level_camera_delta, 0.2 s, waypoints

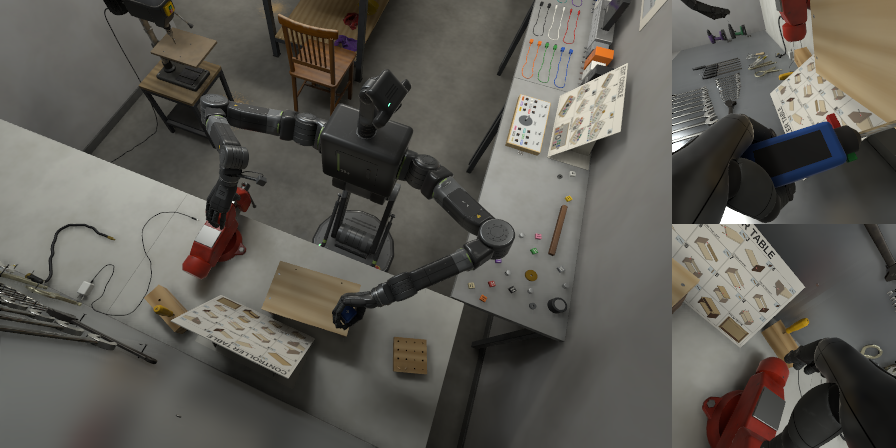R -371 1047 510, -16 99 7, -41 0 -91, 96, tips 15 -12 123, 21 105 124, 4 106 125, -13 107 121, -28 104 102. L 11 1080 144, -45 46 -77, 87 2 -49, 3, tips 12 -35 122, 21 -60 123, 5 -46 122, -13 -54 120, -28 -55 109. Base. Camera 1380, -1 91 41, 100 1 0

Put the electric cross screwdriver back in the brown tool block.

R500500499500501499499t500500500i500499500m500500500r500500500l499502499 L499518504502503499497t508466483i500516494m500504498r500501500l500499500 B500500501
